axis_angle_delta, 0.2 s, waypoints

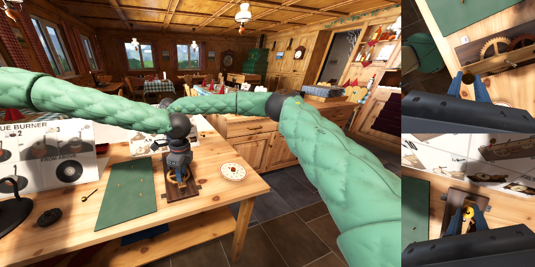R 846 81 91, -1 0 -100, 65 -76 0, 25. L 560 22 108, 0 0 -100, 94 -34 0, 27. Base. Camera 154 -9 496, 89 -9 -45, -10 -99 0

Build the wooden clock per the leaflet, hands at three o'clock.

right position: 0.0 0.0 -0.4; rotation: 0.73 0.55 0.41 0.1; gripper: 0.0
left position: 0.0 0.1 0.1; rotation: -0.17 -0.09 -0.98 0.2; gripper: 0.0
base: 0.0 0.0 0.0
